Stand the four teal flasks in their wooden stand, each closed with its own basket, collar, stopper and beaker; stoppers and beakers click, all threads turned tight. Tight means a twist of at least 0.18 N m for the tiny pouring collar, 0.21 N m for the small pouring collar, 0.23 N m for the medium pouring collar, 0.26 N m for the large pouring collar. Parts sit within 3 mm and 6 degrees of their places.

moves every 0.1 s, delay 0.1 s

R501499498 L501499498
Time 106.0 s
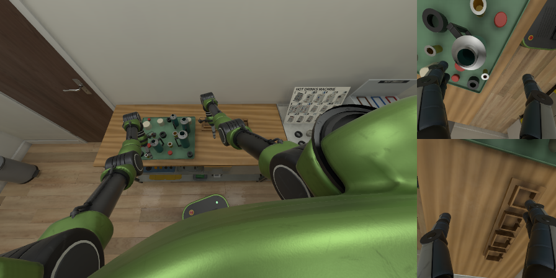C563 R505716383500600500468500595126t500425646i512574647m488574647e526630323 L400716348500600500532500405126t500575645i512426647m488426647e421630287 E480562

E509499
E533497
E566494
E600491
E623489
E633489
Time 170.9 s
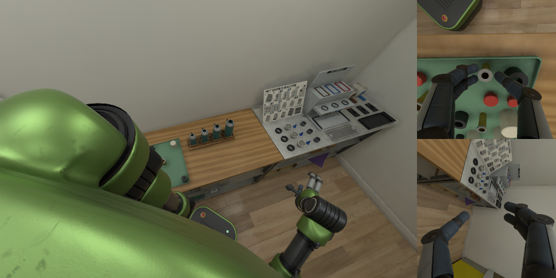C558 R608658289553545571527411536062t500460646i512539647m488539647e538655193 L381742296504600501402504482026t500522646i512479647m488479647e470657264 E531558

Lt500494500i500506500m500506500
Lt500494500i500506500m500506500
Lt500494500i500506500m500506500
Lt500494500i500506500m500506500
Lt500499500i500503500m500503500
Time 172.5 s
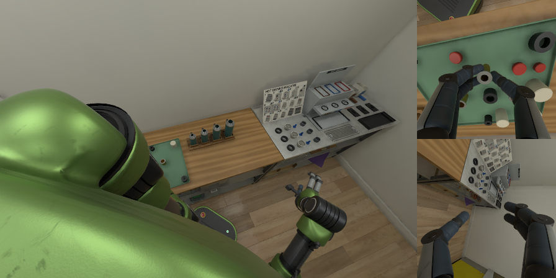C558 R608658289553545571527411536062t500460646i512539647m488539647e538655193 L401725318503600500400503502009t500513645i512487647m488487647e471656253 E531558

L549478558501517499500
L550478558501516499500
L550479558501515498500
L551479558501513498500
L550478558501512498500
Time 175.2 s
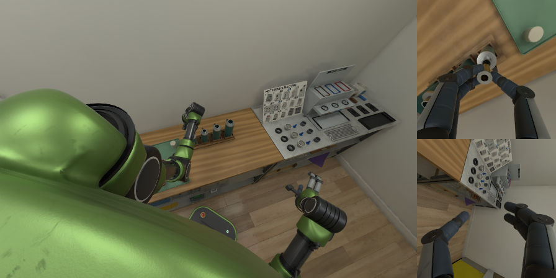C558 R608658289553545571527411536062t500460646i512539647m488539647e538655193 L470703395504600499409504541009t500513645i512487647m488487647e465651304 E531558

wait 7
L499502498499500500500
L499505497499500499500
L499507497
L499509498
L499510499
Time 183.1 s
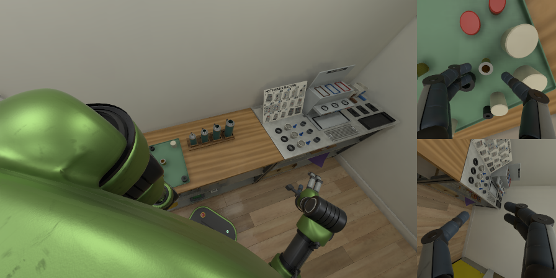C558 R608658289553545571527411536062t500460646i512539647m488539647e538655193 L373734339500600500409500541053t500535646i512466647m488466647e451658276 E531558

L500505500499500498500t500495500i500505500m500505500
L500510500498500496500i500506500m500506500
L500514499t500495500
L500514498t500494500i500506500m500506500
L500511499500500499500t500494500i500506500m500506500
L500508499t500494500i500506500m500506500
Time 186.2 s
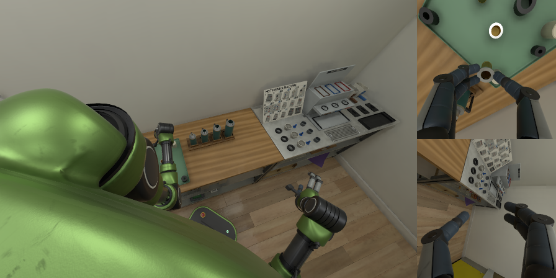C558 R608658289554545571527411536062t500460646i512539647m488539647e538655193 L431708369503600498415503552022t500520646i512480647m488482647e457658276 E531558

L564479534500504499500
L564479534500503499500
L565479534
L565479534
L565480533
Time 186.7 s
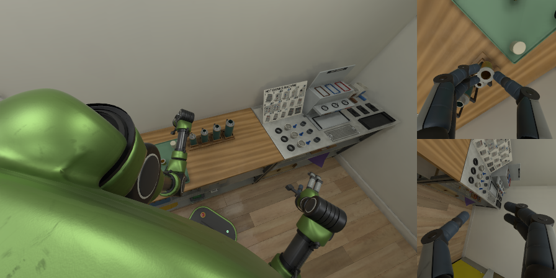C558 R608658289554545571527411536062t500460646i512539647m488539647e538655193 L463699386503600498418504557022t500520646i512480647m488482647e462655294 E531558

L563482533
L560485531
L551492526500499499500
L540500520
L523507511
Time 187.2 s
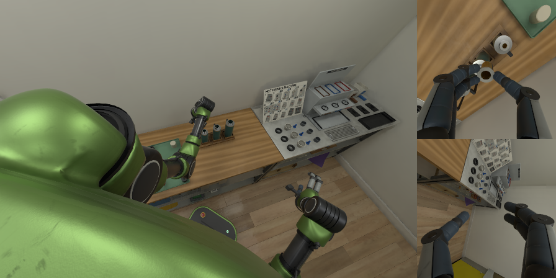C558 R608658289553545571527411536062t500460646i512539647m488539647e537655193 L487693398503600497418504557022t500520646i512480647m488482647e471649308 E531558

L510509504
L502508500
hold
hold
hold
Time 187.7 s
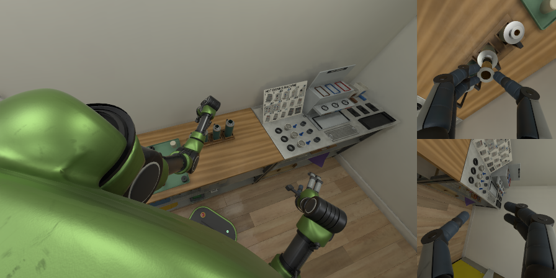C558 R608658289553545571527411536062t500460646i512539647m488539647e537655193 L493696401504600497418504557022t500520646i512480647m488482647e474647312 E531558

L500500499500499500500
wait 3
L499499499
hold
L498499499
hold
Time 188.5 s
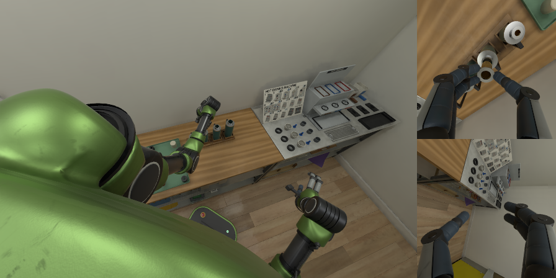C558 R608658289553545571527411536062t500460646i512539647m488539647e537655193 L493696401504600497417505556022t500520646i512480647m488482647e474646312 E531558

hold
hold
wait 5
L500503498
L500507498501500499500
L500510498
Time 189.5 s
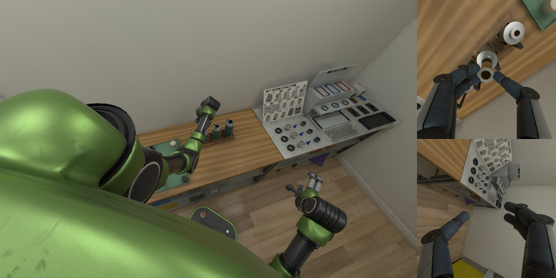C558 R608658289553545571527411536062t500460646i512539647m488539647e537655193 L492697401504600497417505556022t500520646i512480647m488482647e474647312 E531558

L500510499
L500510499
L500510499
hold
L500502499
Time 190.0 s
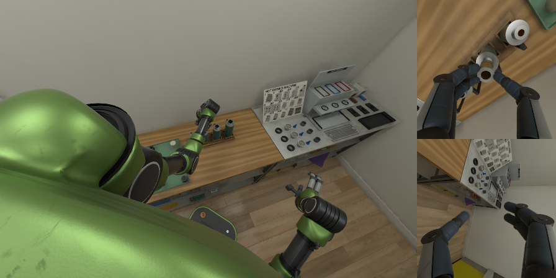C558 R608658289553545571527411536062t500460646i512539647m488539647e537655193 L493702401505600498417505556022t500520646i512480647m488482647e473647311 E531558

hold
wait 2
L500507499
L500514499
L500519499
L500518499
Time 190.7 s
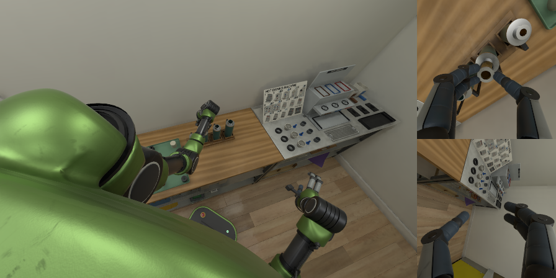C558 R608658289553545571527411536062t500460646i512539647m488539647e537655193 L493705401505600498417505556022t500520646i512480647m488482647e473647311 E531558

L499514499
L499509499
L499504499
hold
hold
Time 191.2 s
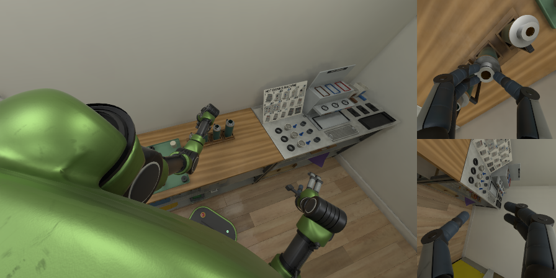C558 R608658289553545571527411536062t500460646i512539647m488539647e537655193 L493710401505600498417505556022t500520646i512480647m488482647e474647311 E531558

L500501498t500496499i500503499
Lt500499500i500501500m500501500
Lt500501500i500499500m500499500
L500499499t500502500i500498500m500498500
L498491498500501500500t500503500i500496500m500496500
L494483496500502500500t500504500i500495500m500495500
L480483487500504500500t500512500i500489500m500488500
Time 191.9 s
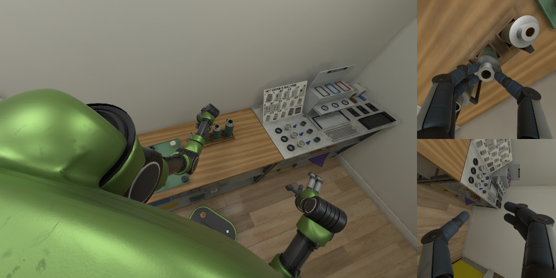C558 R608658289553545571527411536062t500460646i512539647m488539647e537655193 L492708400504600498418505557029t500523646i512477647m488479647e473647310 E531558

L465490477500506501500t500518500i500483500m500481500
L450500467501508501500m500484500
L442506462501508501500
L437511459501508501500i500496499
L437514459501508501500
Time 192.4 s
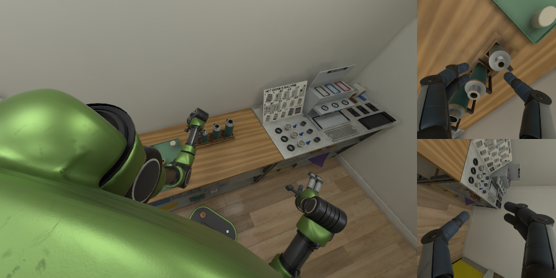C558 R608658289553545571527411536062t500460646i512539647m488539647e538655193 L472708388503600499424504565063t500541646i512461647m488461647e463655293 E531558

L437516459500507501500
L437516459500505501500
L437516459501504501500
L437516459501503502500
L437518459501503502500
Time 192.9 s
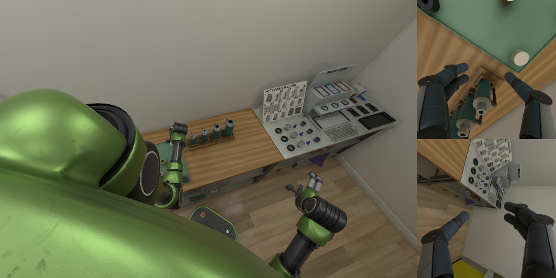C558 R608658289553545571527411536062t500460646i512539647m488539647e538655193 L444715371503600499430502571064t500541646i512460646m488461647e457658272 E531558

L438520459
L440524461501502501500
L445528464501502502500
L457532472500503502500
L471533480500504502500
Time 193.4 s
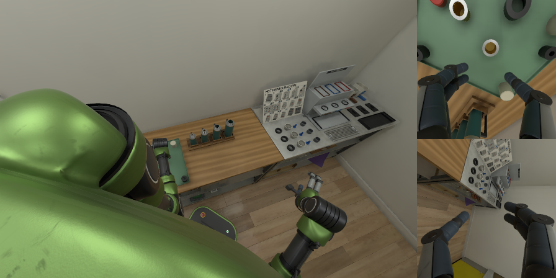C558 R608658289553545571527411536062t500460646i512539647m488539647e538655193 L419726356501600500433501574064t500541646i512460646m488460647e460658263 E531558

L485528489
L494521495
L498511499
L500505500
hold
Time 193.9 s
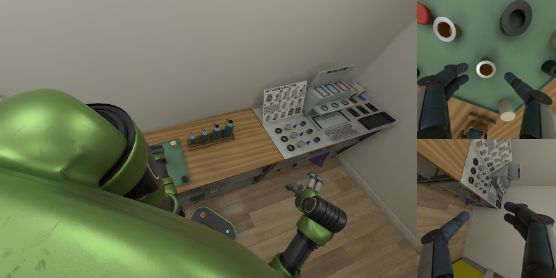C558 R608658289553545571527411536062t500460646i512539647m488539647e538655193 L415735353500600500435500576064t500541646i512460646m488460647e461658263 E531558

L500500499
hold
L500500499
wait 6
L500504500498500498500t500495500i500505500m500505500
L500508500497500497500
